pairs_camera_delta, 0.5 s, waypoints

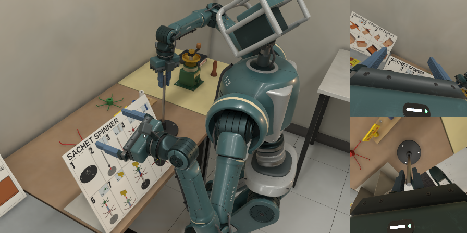R -45 -134 1486, -5 81 58, 82 -30 49, 21. L -161 32 967, -87 -27 42, 47 -71 52, 110. Base. Camera 1004, 5 -81 -58

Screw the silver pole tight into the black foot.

R: position x=+0 y=+0 z=+0 rotation rx=+2.9 ry=-49.2 rz=-35.6 | L: position x=+0 y=+0 z=+0 | base forward=+0 left=+0 turn_left=+0.0
